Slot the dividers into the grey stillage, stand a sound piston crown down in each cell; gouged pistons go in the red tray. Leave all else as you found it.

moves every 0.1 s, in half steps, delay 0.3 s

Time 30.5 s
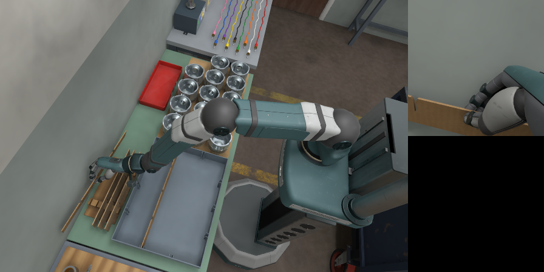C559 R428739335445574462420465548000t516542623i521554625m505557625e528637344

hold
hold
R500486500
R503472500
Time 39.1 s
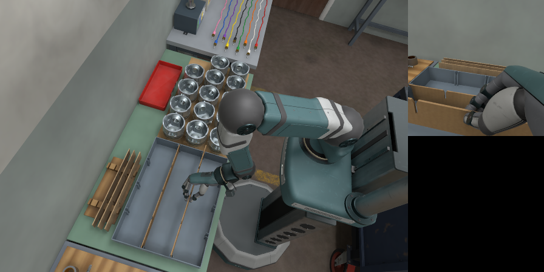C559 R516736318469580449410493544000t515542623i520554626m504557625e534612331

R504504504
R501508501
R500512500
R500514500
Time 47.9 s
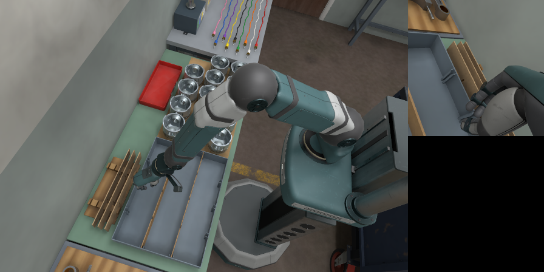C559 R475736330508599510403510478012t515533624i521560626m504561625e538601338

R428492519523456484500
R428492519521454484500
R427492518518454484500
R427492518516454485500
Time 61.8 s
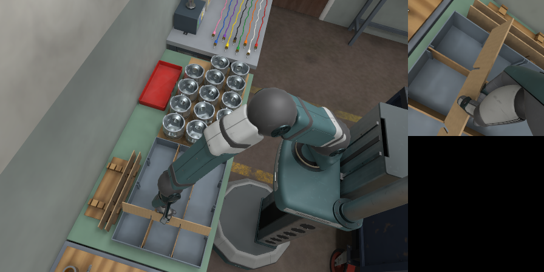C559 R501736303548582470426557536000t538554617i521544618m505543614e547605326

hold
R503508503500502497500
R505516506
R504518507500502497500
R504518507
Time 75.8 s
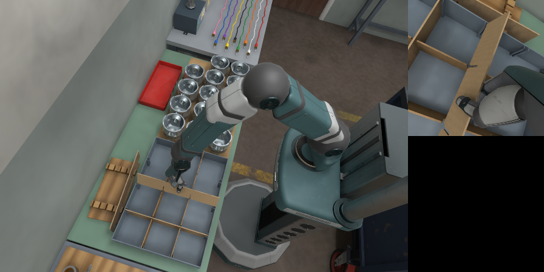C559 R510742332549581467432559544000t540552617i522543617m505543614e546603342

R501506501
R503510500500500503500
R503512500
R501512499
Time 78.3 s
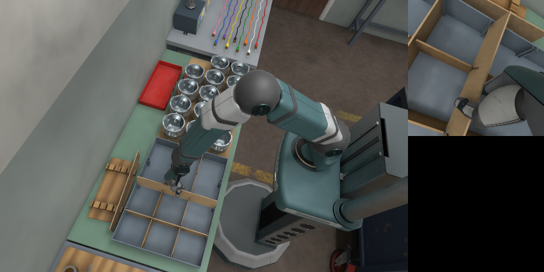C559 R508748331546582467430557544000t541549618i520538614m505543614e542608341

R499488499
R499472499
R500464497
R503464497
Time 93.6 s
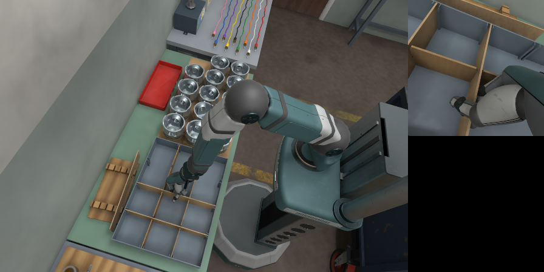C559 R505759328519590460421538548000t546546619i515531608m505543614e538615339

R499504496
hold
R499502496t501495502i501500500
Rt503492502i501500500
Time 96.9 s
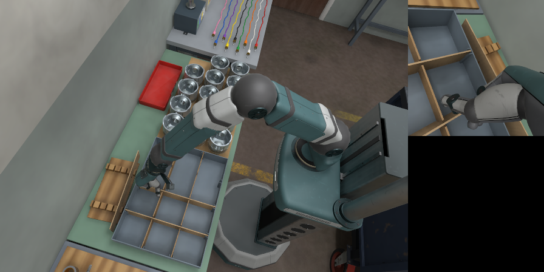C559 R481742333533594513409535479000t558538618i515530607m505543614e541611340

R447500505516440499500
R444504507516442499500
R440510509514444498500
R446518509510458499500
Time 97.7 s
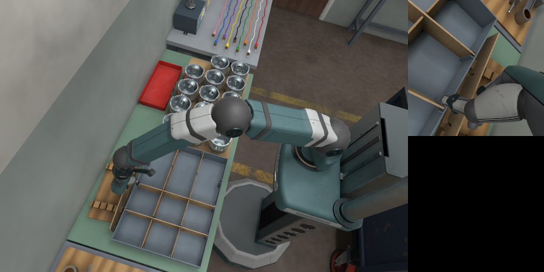C559 R455744337506585553453549427000t558538618i515530607m505543614e532630338

hold
Rt494502501i502503501
Rt484515499i505508507
Ri506509507
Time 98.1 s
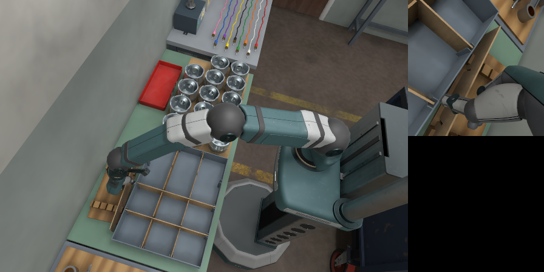C559 R451746337505584553455549426000t558538618i515530607m505543614e530635338

R501500501500498500500t490511498i505508506
hold
R500500500500500500500
hold
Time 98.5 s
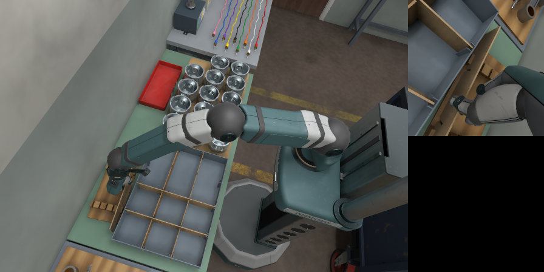C559 R451746337504584553454549426000t545548618i519537613m505543614e530635338

hold
hold
R499516501
R499532501
R499538501
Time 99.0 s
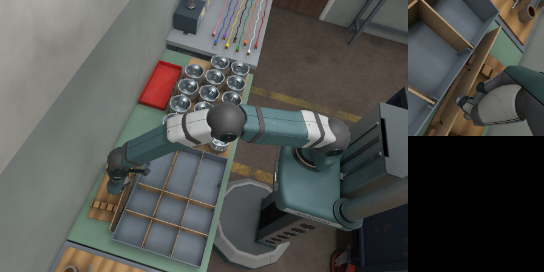C559 R451746338504584554455549426000t542552617i521541615m505543614e530635338

R500534500
R500522500i501502502
Rt500500499i501503503
Rt500499500i502505504
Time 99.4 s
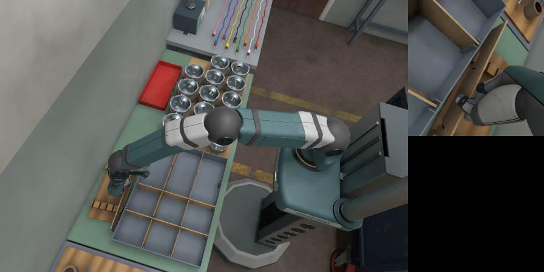C559 R451752338504584554455549426000t543552617i520539614m505543614e529640338

hold
Rt490504500i500503501
Rt487508500i499500499
Ri499499498
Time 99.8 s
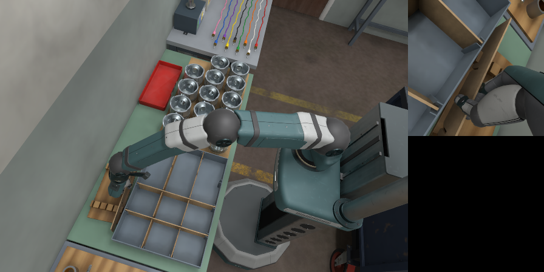C559 R451754337504584554455549426000t543551617i522543618m505543614e529642338

Ri499497497
Rt492506498i499495496
Ri499492495
hold
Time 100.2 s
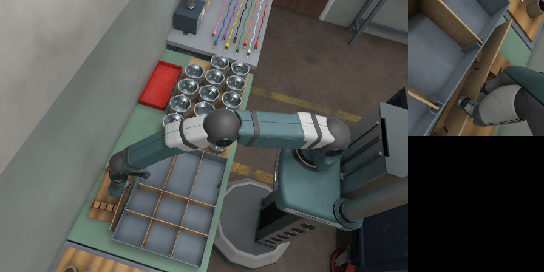C559 R451754338504584554455549426000t538553618i521544617m505543614e529642338

R501502501500498500500
hold
hold
hold
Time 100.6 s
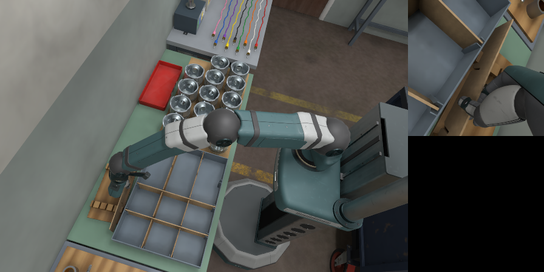C559 R451754337504584554455549426000t537554618i520543617m505543614e529642338

R499486501
R499466501
R497436503
R501414504500502500500
R510420505499508499500
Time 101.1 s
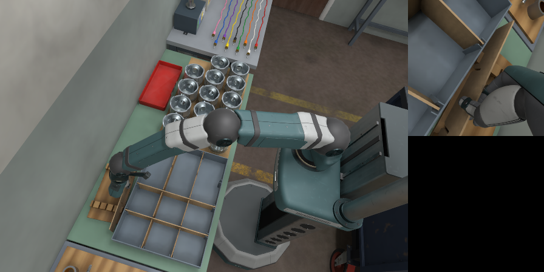C559 R451753337504584554456550425000t537554617i519543617m505543614e529641338

R521440508497516497500
R543466518493532495500
R565486524490548492500
R577496528490556492500
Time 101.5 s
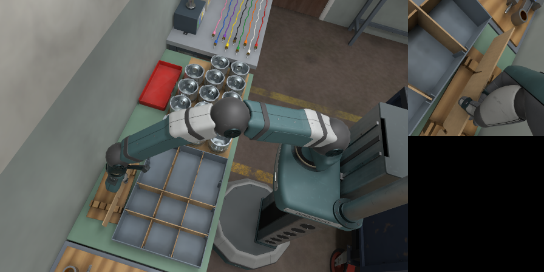C559 R452738338505585553454549426000t536554617i519542616m505543614e532629339

R579498528490558492500
R581498529492560491500
R581498529492560491500
R579500530492560491500
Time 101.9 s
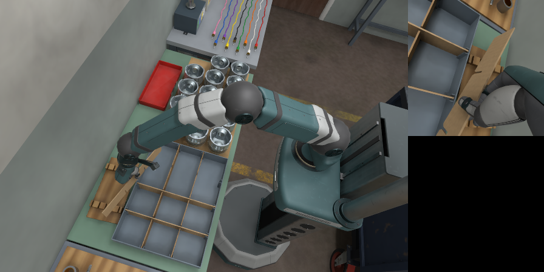C559 R465733342524587543434547441000t536554617i519542616m505543614e537617342

R579500530492560491500
R579500530493560493500
R579500530493560493500
R579498530495560491500
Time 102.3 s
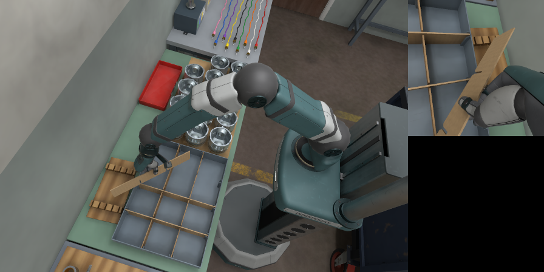C559 R484733348544587521417549473000t536554617i519542616m505543614e543607347

R576500530495560491500
R574502527496558493500
R565506524497550494500
R542514516499532496500
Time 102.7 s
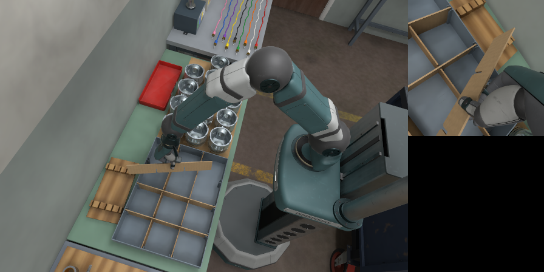C559 R502733353552585494416553510000t536554617i519542616m505543614e549600352

R517518506499512499500
R504514502
R500506500500500500500
R500500500
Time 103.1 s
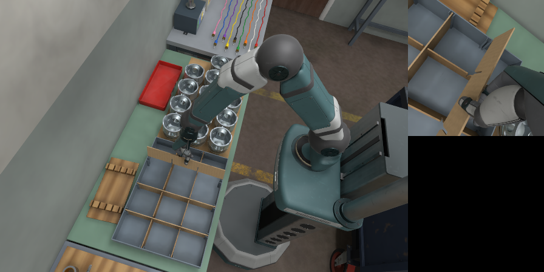C559 R515734357549582473427557538000t536554617i519542616m505543614e553597356

hold
hold
R500506497501496504500
R502510496501492507500
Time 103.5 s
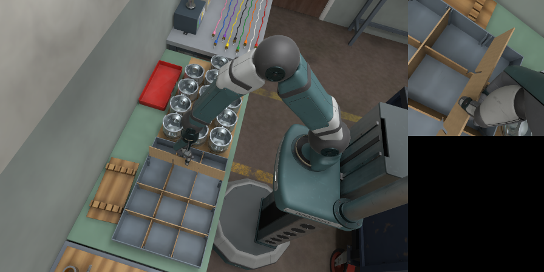C559 R516736358549582472427557539000t536554617i519542616m505543614e552598357

R502512496502490509500
R500514497502490509500
R501514499
R500514500
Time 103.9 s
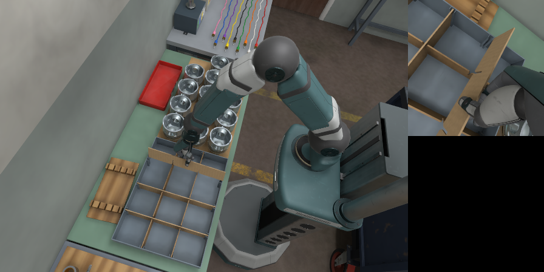C559 R516738357547584475424554536000t536554617i519542616m505543614e552598357

R496510501
R493504501
R499504501500500503500
R503506500501500504500
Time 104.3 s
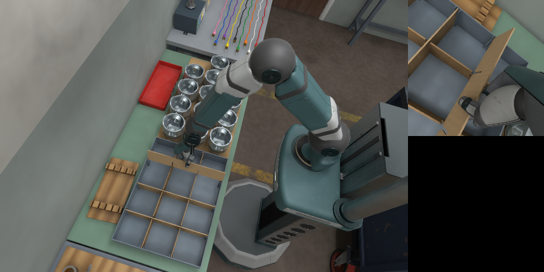C559 R516741357546586477421551534000t536554617i519542616m505543614e550599356

R503510500501500504500
R501512499
R501514499
R501516499
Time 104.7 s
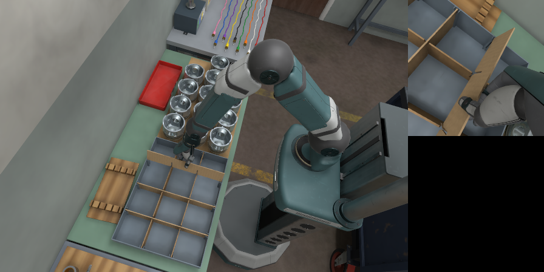C559 R515742357544587477420549534000t536554617i519542616m505543614e549600357

R500510500
hold
hold
R499500499
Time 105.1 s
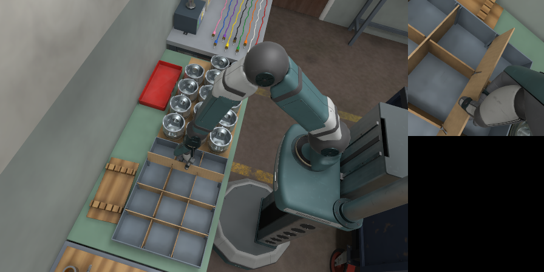C559 R516745357544587477420549534000t536554617i519542616m505543614e548602357

R497502494t496503499i500496498
R498502491
R498502491
R498506491500500500500
R499510493
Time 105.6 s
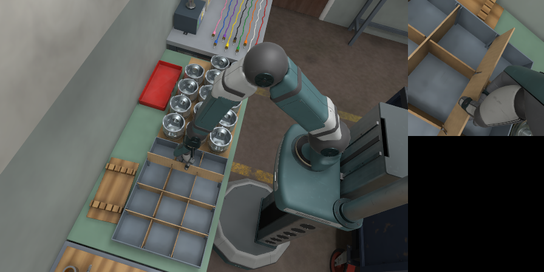C559 R515745356543587477420549534000t536554617i519542616m505543614e547603357

R499510493
R500510494
R502512496
R502512496
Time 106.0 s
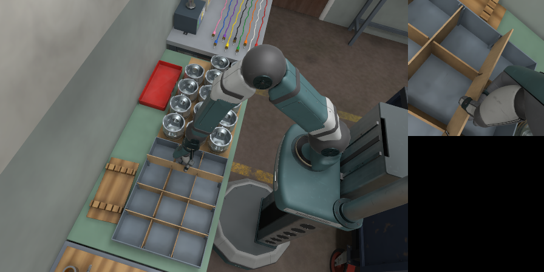C559 R515747355543587477420549534000t536555617i519542617m505543614e546604356

R503512497
R503514497
R503514497
R503514497
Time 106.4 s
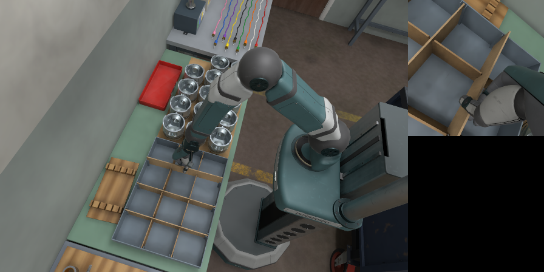C559 R514749354544587477420549534000t537556617i519542616m505543614e545606356

R503512497
R503512497
R503514497
R501514499
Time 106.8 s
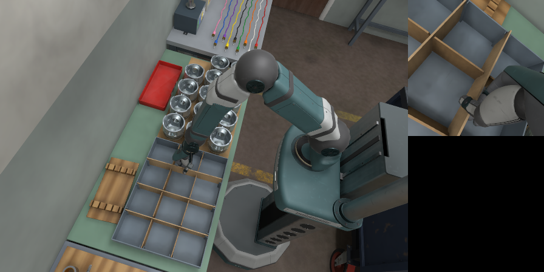C559 R515752354544587477420549534000t537556617i519542616m505543614e543608356

R501512499
R500512497
R500510497
hold
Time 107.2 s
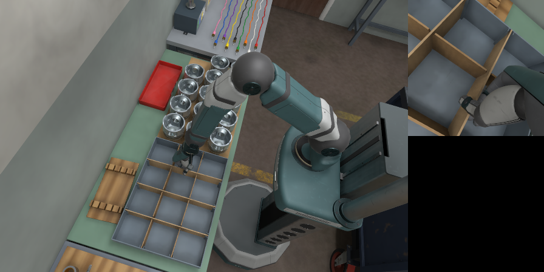C559 R515754354544587477420549534000t537555617i519542616m505543614e542610356

hold
Rt498498501i500499500
Rt503491503i500499500
Ri500500499
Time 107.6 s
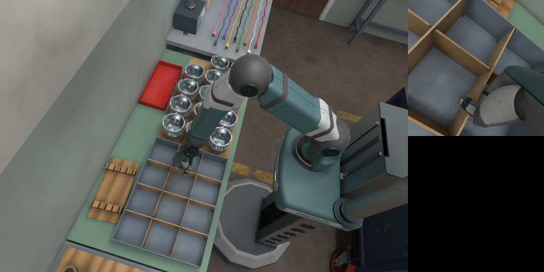C559 R515756354544587477420549534000t537555617i519542617m505543614e541611356

Rt502491503
Rt502491503
Rt503495502i500500501
Rt504497501
Rt504500499
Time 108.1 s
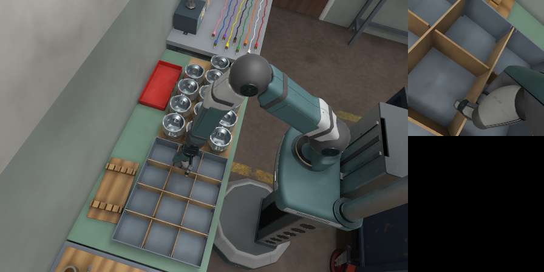C559 R515756354544587477420549534000t540546620i519543616m505543614e541611356

Rt505500499
Rt505500499
Rt505500499
Rt505501499
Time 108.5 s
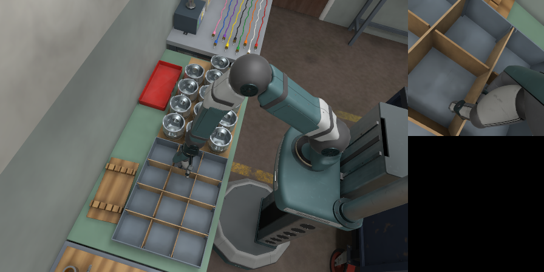C559 R515756354543587477420549534000t544541621i519543617m505543614e541611356

Rt504501499
Rt503500499
R501500501500502500500
R503500506
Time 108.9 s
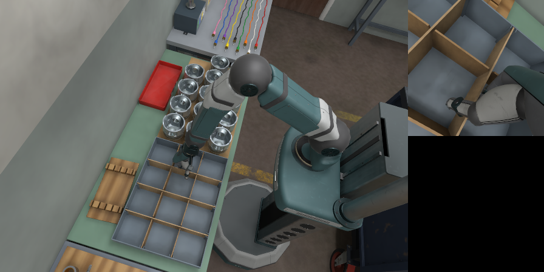C559 R515756354543587477420549534000t550541620i519543617m505543614e541611356

R503500506
hold
Rt497500501
Rt495500502
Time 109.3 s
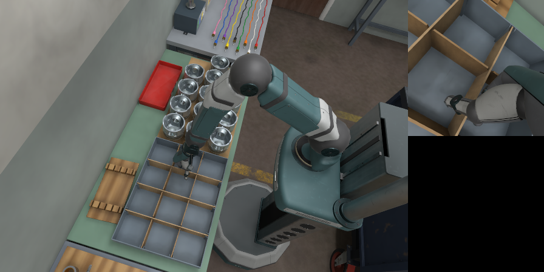C559 R515756355543587477420549535000t553541619i519543617m505543614e541611357

R501498501t494500502
R501494501t496500501e500494500
R500484500e500484500
R500472500t499500500e500474500
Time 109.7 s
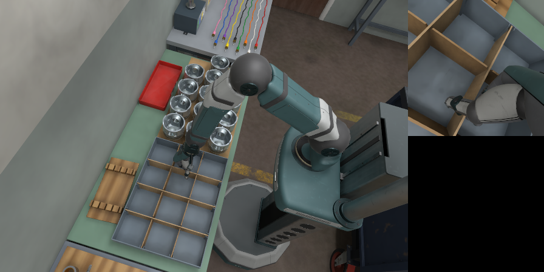C559 R515756355543587477420549535000t551541620i519543617m505543614e541611357

R500462500e500464500
R500454500e501456499
R500450500e504452499
R500456500e501456499
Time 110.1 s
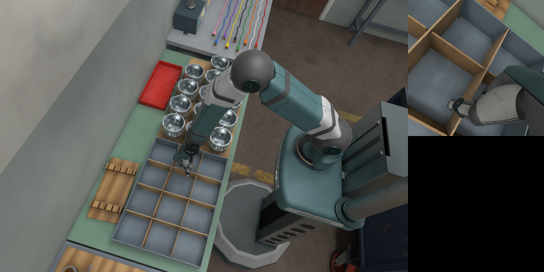C559 R515752355543587477420549535000t546541621i519543617m505543614e541608357

R500458500e500458500
R500458500e500458500
R500458500e500458500
R500458500e500458500
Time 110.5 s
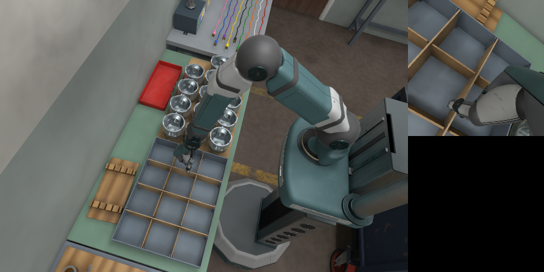C559 R515742355543587477420549535000t546541621i519543617m505543614e542597357

R500460500e500460500
R500460500e500460500
R500460500e500460500
R500462500e499462501
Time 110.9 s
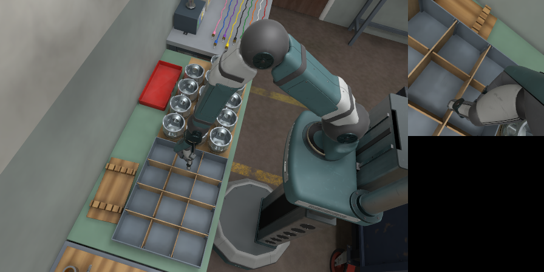C559 R515732355543587477420549535000t546541621i519543617m505543614e542588357

R500460500e500460500
R500460500e500460500
R500460500e500460500
R500462500e499462501
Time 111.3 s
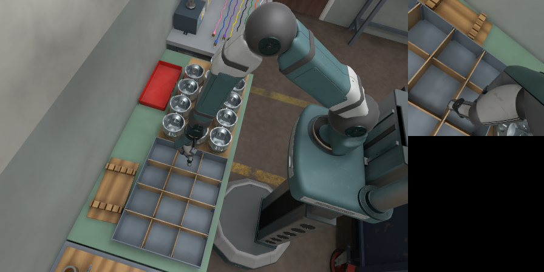C559 R515724355543587477420549535000t546541621i519543617m505543614e542579357

R500460500e499460501
R500462500e497462500
R500468500e496466501
R500478500e496476501
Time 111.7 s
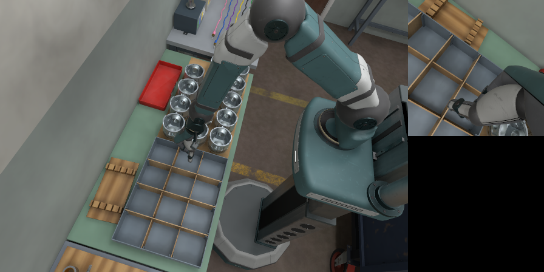C559 R515715355543587477420549535000t546541621i519543617m505543614e542570357

R500490500e497488500
hold
hold
hold
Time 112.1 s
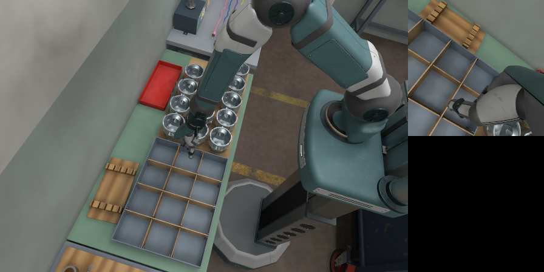C559 R515708355543587477420549535000t546541621i519542617m505543614e541563357

Rt499495501i499507503m500502501
Rt494475505i497532507m499515506
Rt484449501i496563502m499550509
Rt474439491i501569492m499569500
Rt475449484i504552485m500567487
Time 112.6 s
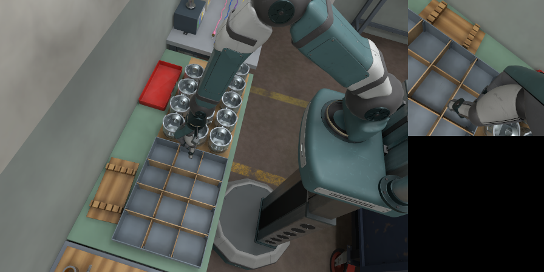C559 R515708355543587477420549535000t546540621i519544618m505543614e541563357

Rt485469483i503525488
Rt494485488i503513491
Rt498494494m500506496
Rt501499500i503500501m500499502
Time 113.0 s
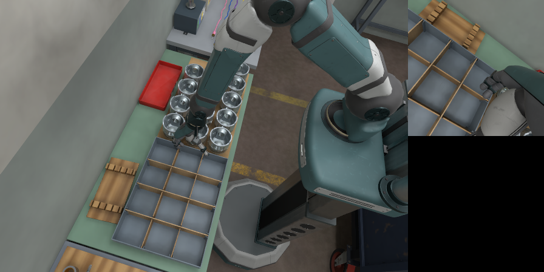C559 R515708355543587477420549535096t522479618i518617616m503611618e541563357

Rt504506507i502496504m500497505
Rt505514511i502493505
Rt504511509i502490506m500497505
Rt501511507i502491505m500496504
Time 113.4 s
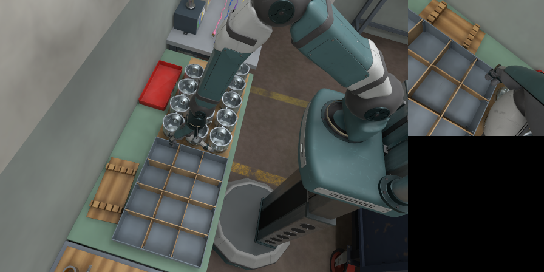C559 R515707355543587477420549535096t516464607i521629608m504629609e541563357

Rt498509505i501492504m500496504
Rt495510504i500492504m500496504
Rt495508503i500492504m500496504
Rt496507502i500493503m500496504
